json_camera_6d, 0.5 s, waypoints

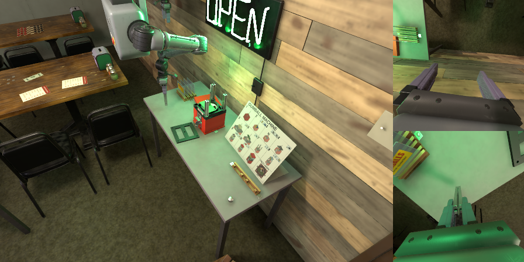R -233 -294 1679, 0 72 70, 5 70 -72, 19. L -247 -917 1864, 0 72 70, -41 -64 65, 94. Base. Camera 1854, 0 -72 -70
{"right": {"position": [-0.233, -0.294, 1.679], "rotation": [0.999, -0.034, 0.031, 0.046, 0.697, -0.716], "gripper": 0.019}, "left": {"position": [-0.247, -0.917, 1.864], "rotation": [-0.913, 0.285, -0.291, -0.407, -0.637, 0.655], "gripper": 0.094}, "base": [0.000, 0.000, 0.000]}

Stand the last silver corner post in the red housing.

{"right": {"position": [-0.098, -0.304, 1.543], "rotation": [0.903, -0.301, 0.307, 0.430, 0.629, -0.648], "gripper": 0.000}, "left": {"position": [-0.246, -0.916, 1.864], "rotation": [-0.913, 0.285, -0.291, -0.407, -0.637, 0.655], "gripper": 0.094}, "base": [0.000, 0.000, -0.001]}
